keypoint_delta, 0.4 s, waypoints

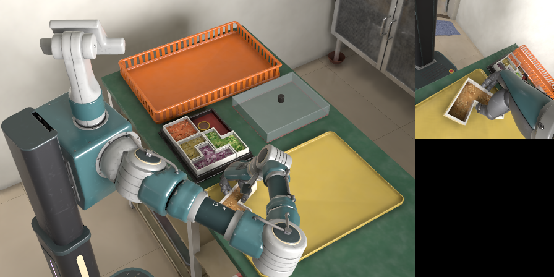R 53 1295 1035, -1 100 -1, -80 0 60, 38, tips 15 21 124, 23 74 125, 5 74 125, -10 41 58, -21 40 52. Base. Camera 1338, -2 72 70, 100 2 0

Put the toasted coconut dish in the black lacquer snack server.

R495453526484501504516501497t504537487i498480495m500481493r499502498l500502498 B500499500
